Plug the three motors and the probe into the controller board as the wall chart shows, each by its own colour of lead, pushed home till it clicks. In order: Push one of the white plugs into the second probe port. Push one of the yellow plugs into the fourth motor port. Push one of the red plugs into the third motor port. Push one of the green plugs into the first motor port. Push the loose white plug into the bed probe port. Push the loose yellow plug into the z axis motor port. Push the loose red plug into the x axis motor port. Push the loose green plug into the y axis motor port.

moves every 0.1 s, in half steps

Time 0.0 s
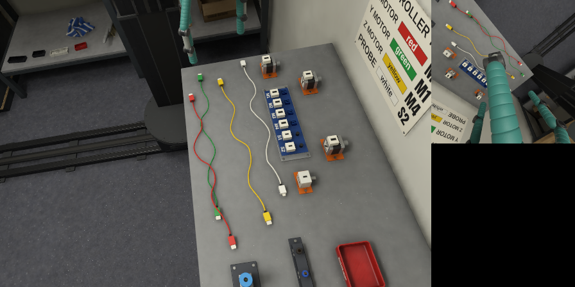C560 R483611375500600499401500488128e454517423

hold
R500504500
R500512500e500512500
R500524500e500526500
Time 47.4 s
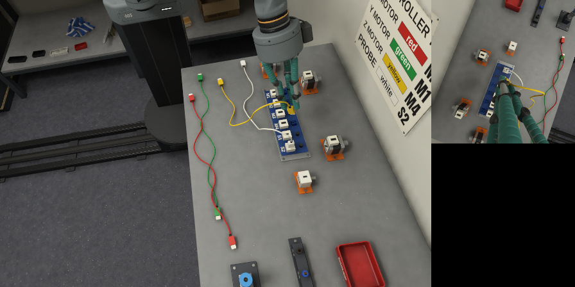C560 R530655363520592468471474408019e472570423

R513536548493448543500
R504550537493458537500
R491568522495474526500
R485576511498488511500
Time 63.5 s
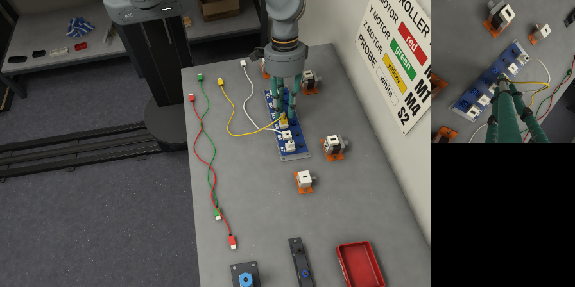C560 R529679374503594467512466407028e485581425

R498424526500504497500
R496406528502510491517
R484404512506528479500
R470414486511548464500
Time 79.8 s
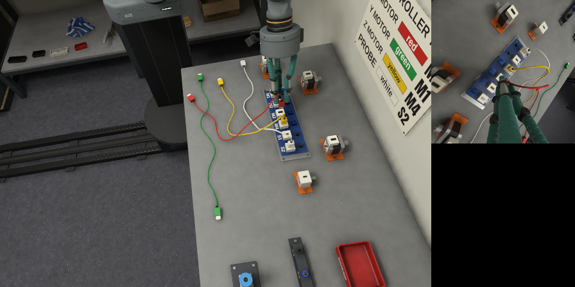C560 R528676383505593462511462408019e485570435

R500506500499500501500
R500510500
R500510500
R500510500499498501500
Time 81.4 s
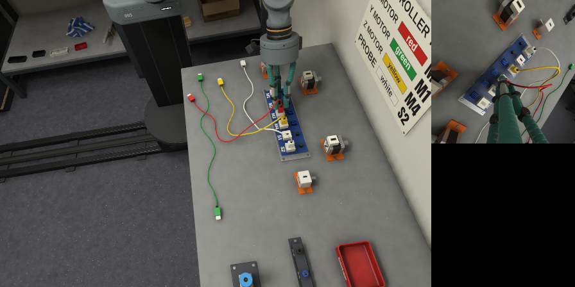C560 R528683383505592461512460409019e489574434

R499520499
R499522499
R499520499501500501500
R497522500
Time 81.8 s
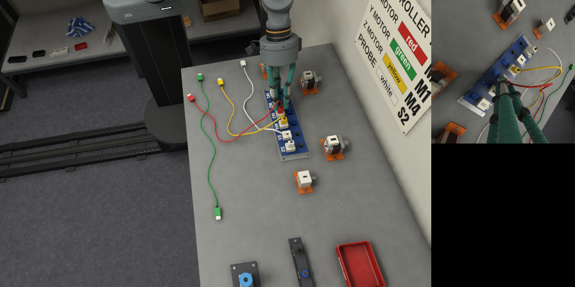C560 R528684383505591460512460409019e489575434

hold
hold
hold
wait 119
R497514500
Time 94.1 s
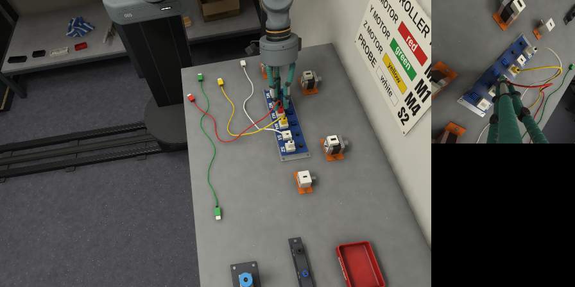C560 R528684383505591460512459409019e489575434

R499508501
R499502501
R499498501503500503510
R499498501501500501509
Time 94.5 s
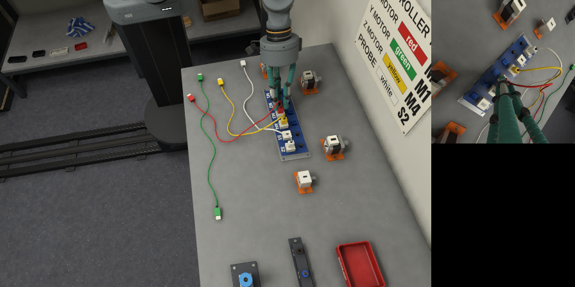C560 R528684383504592461512461409020e489575434

hold
hold
hold
hold
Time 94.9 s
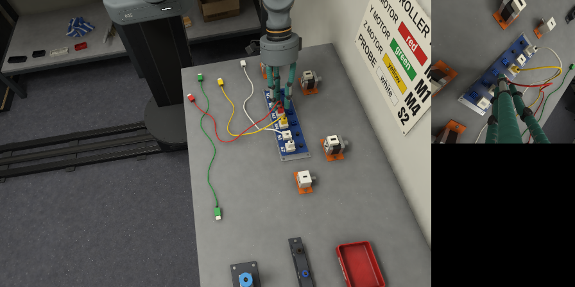C560 R528683383504592461512461409028e489574434

R500480508
R499454518
R497424530500504497500
R493406531502510491517
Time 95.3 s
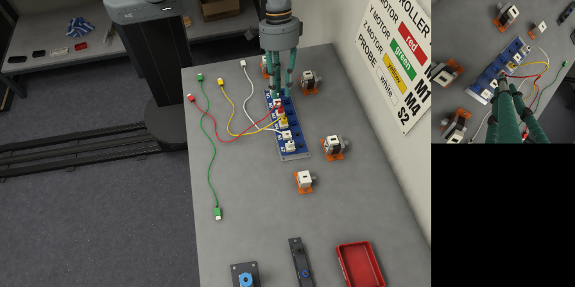C560 R528671388505592461509461409028e485568438

R485404516503528476500
R476416494507548460500
R462444468509558451500
R454470447511558447500
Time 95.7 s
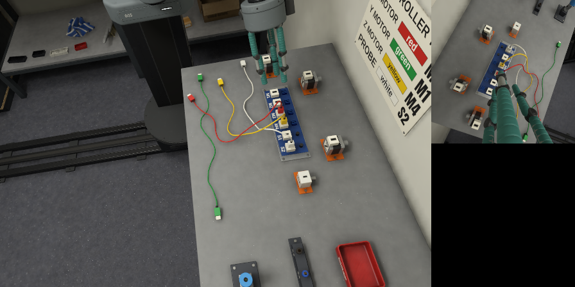C560 R521655385520590461466469411045e469557442

R452486437512556446500
R452492434512554446500
R451496433512554446500
R451498433515556446500
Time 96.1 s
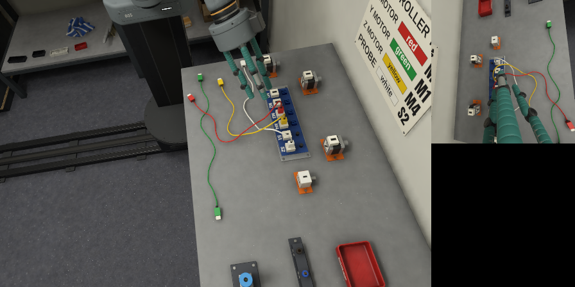C560 R511653371539581456426499433045e455553436

R450498430516558447500
R449498429516558450500
R452498431516558453500
R452496431515562454500
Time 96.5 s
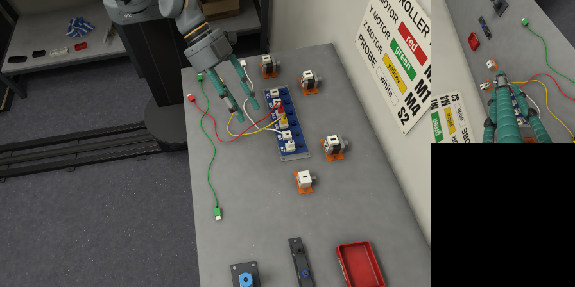C560 R499653355545571445411537474045e444555427

R449498431515564457500
R449500431514566458500
R450506430513568463500
R456512432511566464500
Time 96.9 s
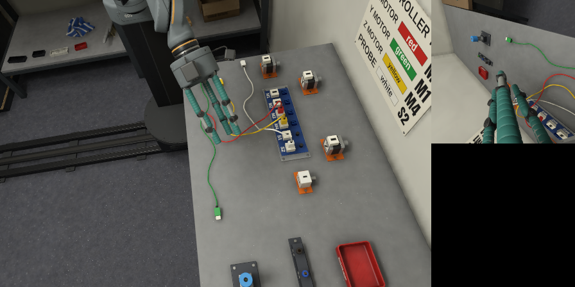C560 R488653340535564432426563521045e444558421

R462524432510566463500
R468536435507568463500
R475550439505568462500
R485560445505564462500
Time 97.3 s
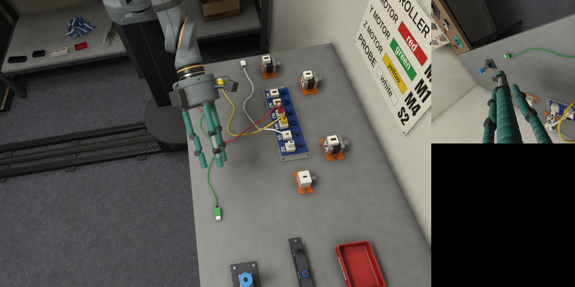C560 R480662326517561422467578554045e451566412

R494572451504554466500
R500580456503542473500
R503568467501522484500
R506548479500506494500
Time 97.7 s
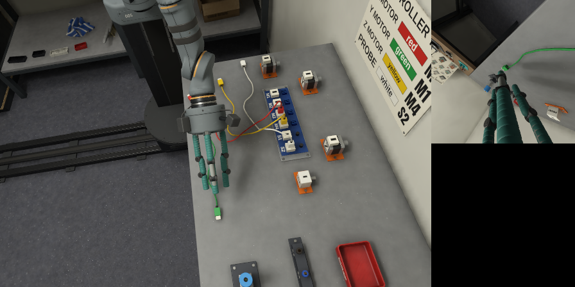C560 R479677317507560420495580560045e460580402

R505524491
hold
R504500501
hold
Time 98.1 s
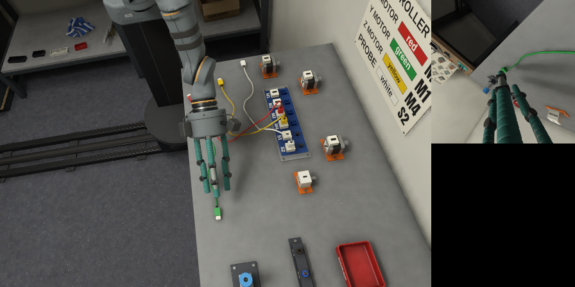C560 R480679316507560420495580560045e460583401

hold
hold
R498510487500498500484
R495522473500496500500
R491534462500496500500
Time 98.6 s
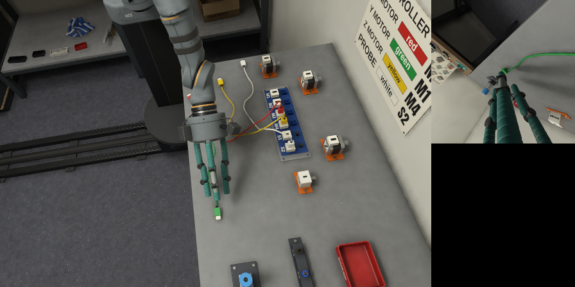C560 R479681314508560421494580560038e459586398

R493538461500496500500
R496534472500496500500
R499524483500498500495
R501512493
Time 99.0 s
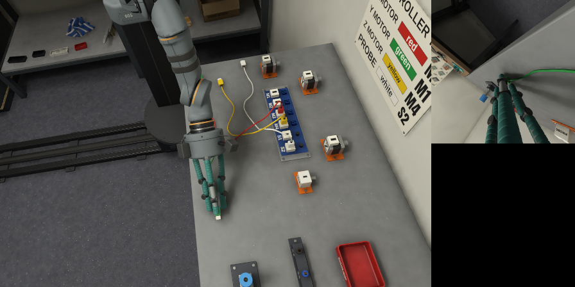C560 R478688307509560421493580560026e458594394

R501506499
hold
hold
R500502500500500500483
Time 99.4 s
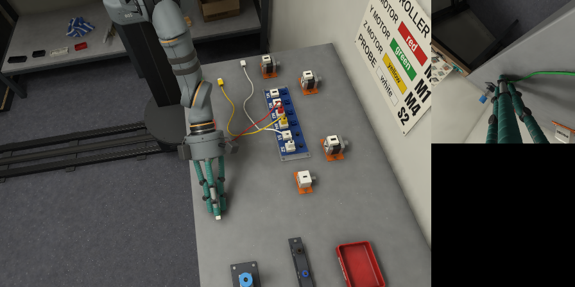C560 R478689307509560421493580560024e458595393

hold
hold
hold
hold
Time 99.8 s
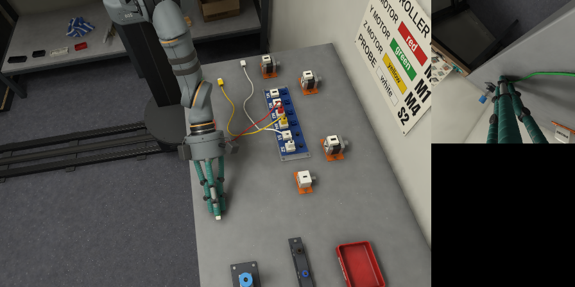C560 R478689307509560421493580560019e458595393

hold
hold
hold
hold
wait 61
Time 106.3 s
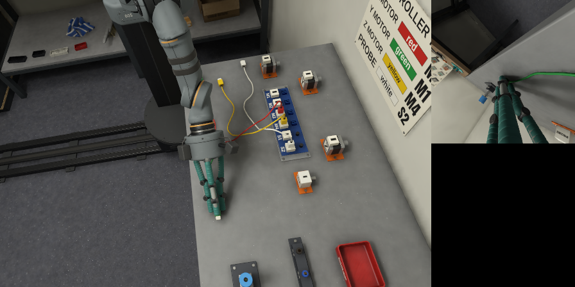C560 R478689307509560421493580560019e458595393

R502480510
R505458521500498500500
R510434536499490510500
R515418549497482521500
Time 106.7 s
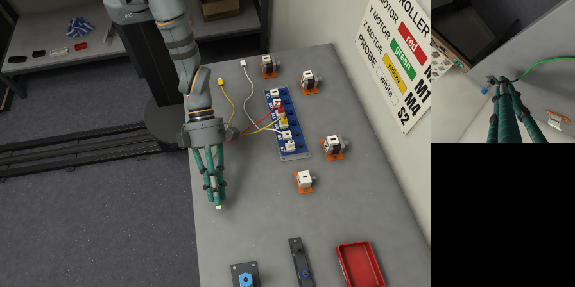C560 R480679313511560421486580559019e458586397

R519414556492470539500
R521416557487460553500
R524424560484458562500
R527434563483460566500
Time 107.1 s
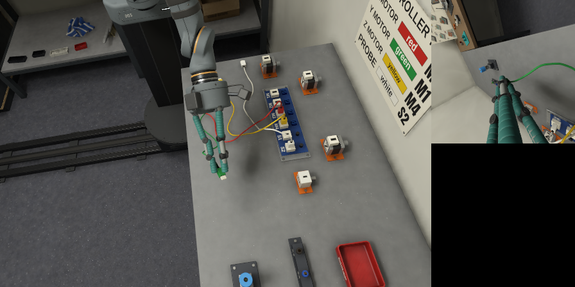C560 R485661326511557418441570541019e460571411

R535446568483462569500
R541460573484466570500
R547476579486466571500
R552490583489466571500
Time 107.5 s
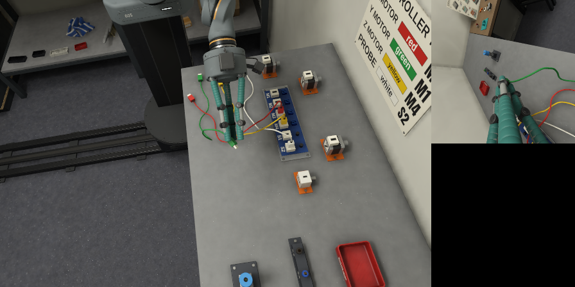C560 R494653342505552415406532514019e469564426

R553500584494464571500
R553504584500462571500
R550506584506460568500
R550506584511456562500
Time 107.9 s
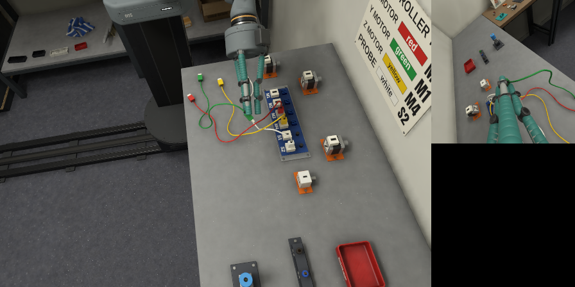C560 R506654360502556417403481485019e480563439

R550504581514452559500
R547502579516450556500
R546502577516448553500
R544502576516444550500
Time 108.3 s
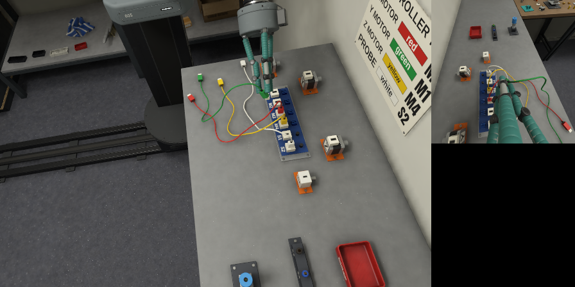C560 R516655377507567426431450448019e481559450

R543500575515442549500
R544502576513442550500
R541506576509442549500
R538516573505444548500
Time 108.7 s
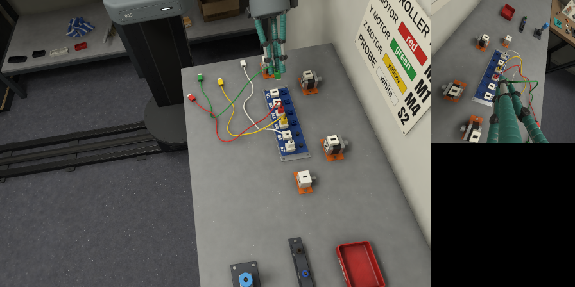C560 R525656394510577436480439423019e481557458

R528536561500456538500
R513558548500468530500
R500572530499482518500
R488576513
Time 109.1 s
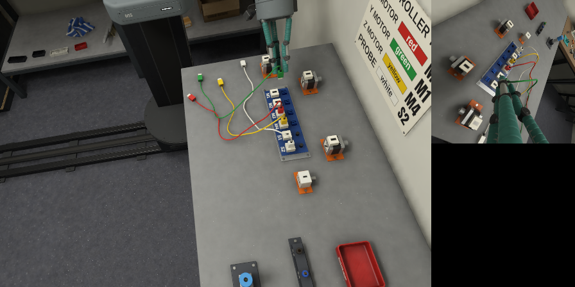C560 R528669403507578438508437422019e490562461

R485564502500498500500
R486544498
R492522500
hold
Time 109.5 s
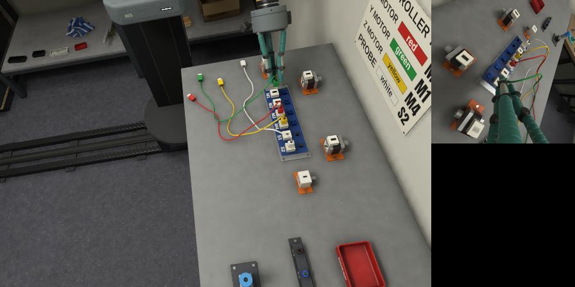C560 R526677403508578438508437422019e495567458

hold
hold
hold
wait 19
R500504500
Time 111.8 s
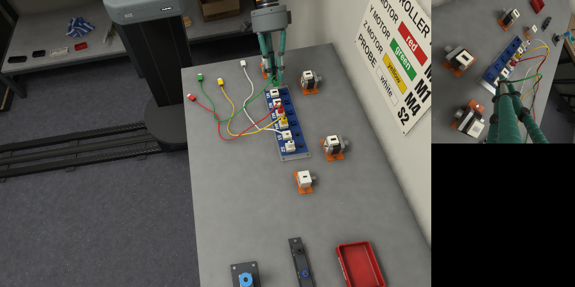C560 R526677403508578438508437422019e495567458

R499508499501500501500
R499508499
R499508499
R499510501500500503500
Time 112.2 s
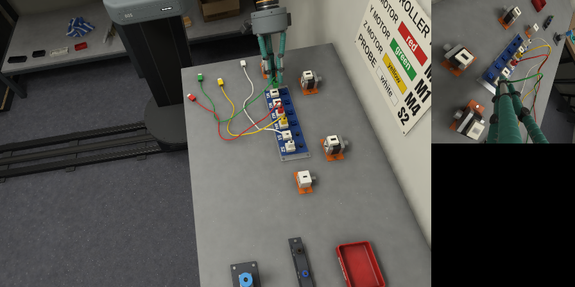C560 R525678403507578438508438422019e496568457

R499510501
R500508500
R499510499
R499510499
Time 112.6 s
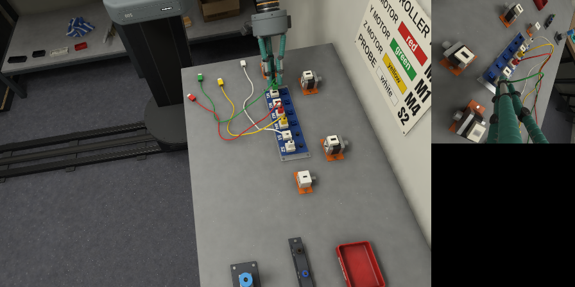C560 R525681403506579438509438422019e497569457

R500510500
R500510500
R499510501
R499512499
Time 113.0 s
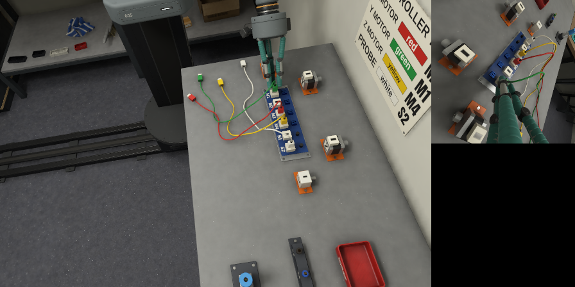C560 R525682403507578438509438422019e499571456

R499514499
R499518499
R499520499
R499524499
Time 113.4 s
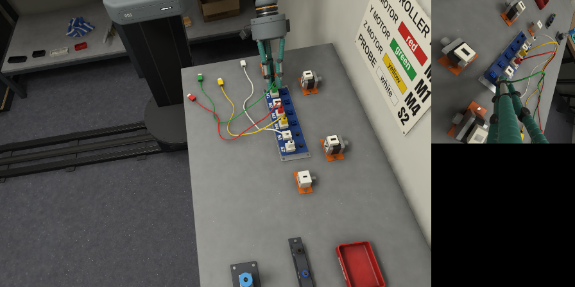C560 R525684403507578438509437423019e500572456

R497520497
R497522497
hold
R503504497500500500500
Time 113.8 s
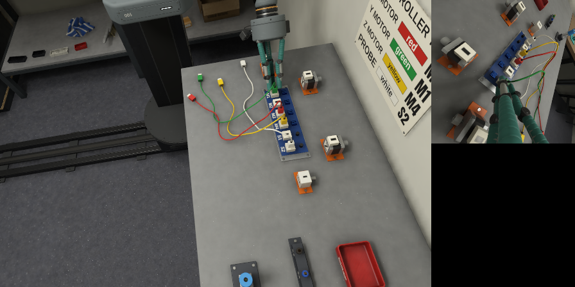C560 R525684403507577437509436424019e500573456

R500504497504500501500
hold
hold
hold
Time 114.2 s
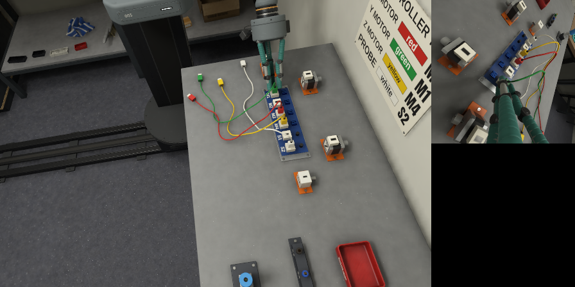C560 R525684403507578438509437423019e500572456

hold
hold
hold
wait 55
R499502499501502501500
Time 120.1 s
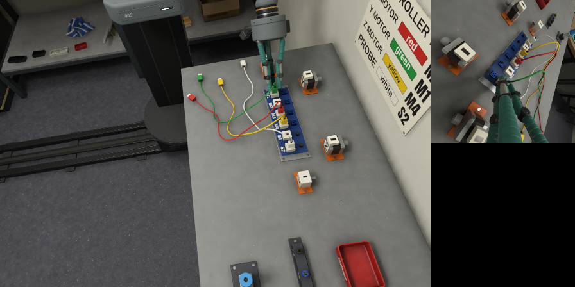C560 R525684403507578438509437423019e500572456

R500500500
hold
R500498500500500500510
R500498500500500500509
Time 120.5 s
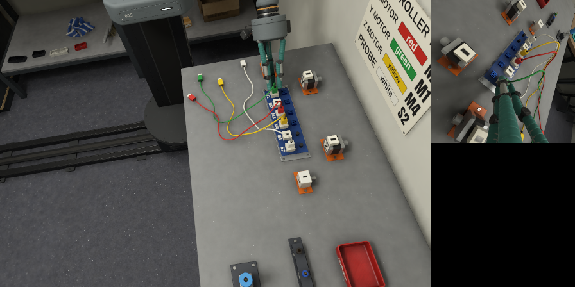C560 R525684403507578438509438422023e500572456

hold
hold
hold
hold
R498482514
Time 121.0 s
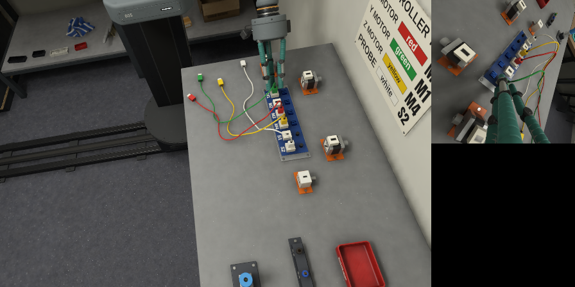C560 R525684403506578438509438422028e499572456

R497460527503500500500
R496430537507500498500
R495416538511500500500
R498444526508500500500
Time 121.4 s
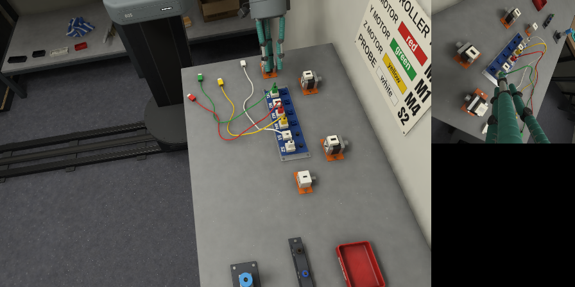C560 R524669411508582443508442419028e490561463

R502480510e480488495
Re492502482
hold
Re492506485
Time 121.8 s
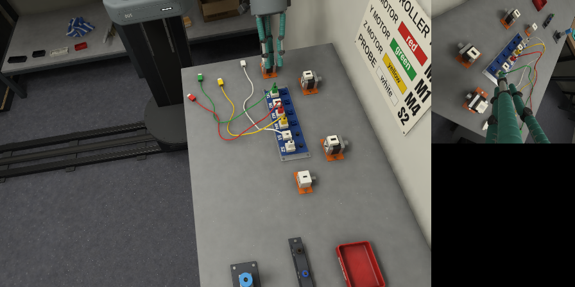C560 R525668411507582443508443418028e486560462

R500500503
Re488506484
hold
Re485508486
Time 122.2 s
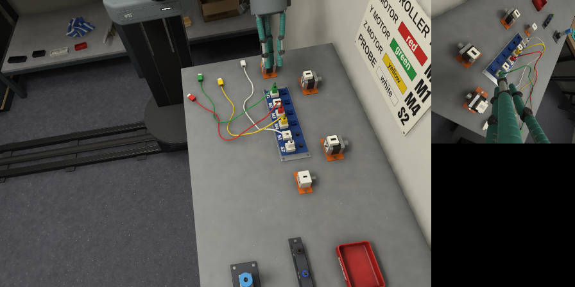C560 R524668411507582443508443419028e484561459

Re484510485
Re485510486
Re488510489
Re485510489
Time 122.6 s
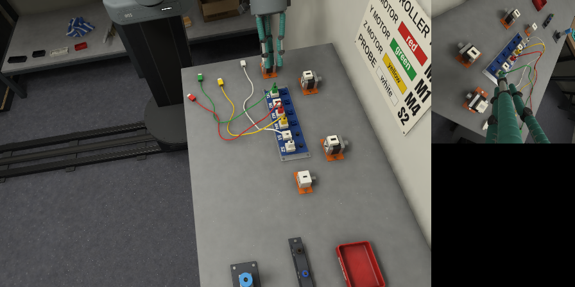C560 R525668411507582443508443419028e481563456

Re483512489
R499498501501500499517e481510491
R496478507511500483500e444484484
R496454513522498461500
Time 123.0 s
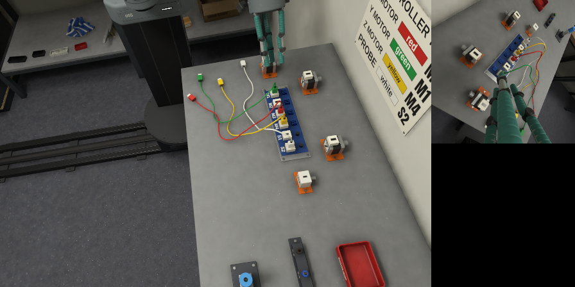C560 R525665412515584447503446416039e475563454

R489446512526496448500
R482454508526494445500
R482470508525490455500
R480482506524488468500
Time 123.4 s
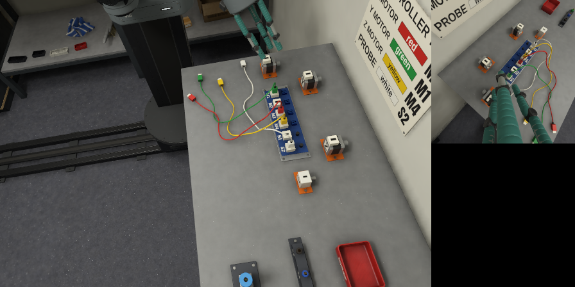C560 R521656414547580463492462408045e448556447

R482488505524490474500
R480490504527488476500
R475494501530484479500
R472494498535480480500
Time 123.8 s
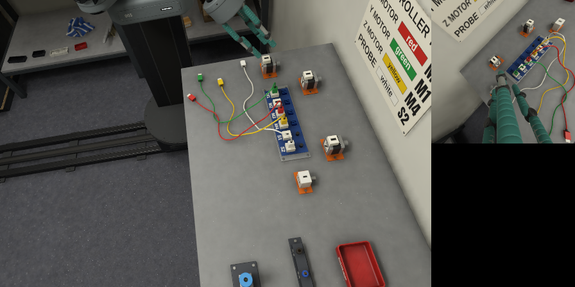C560 R517655414563576484496483402045e431559444

R470494497542476484500
R471496493548472487500
R471502493549470494500
R472508496550468502500
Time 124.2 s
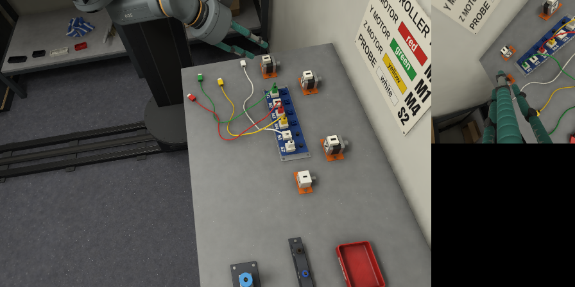C560 R510654413568570522516516402045e425564430

R472512501547468514500
R476518502543468521500
R482524505539468528500
R483528506534468537500
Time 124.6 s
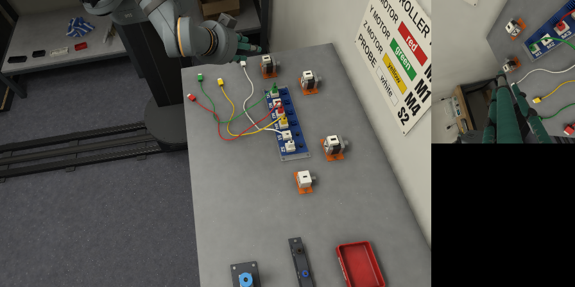C560 R506658414547567558532548418045e436575411

R488530510526470546500
R491532513519474550500
R495536517511476556500
R497542519507478558500
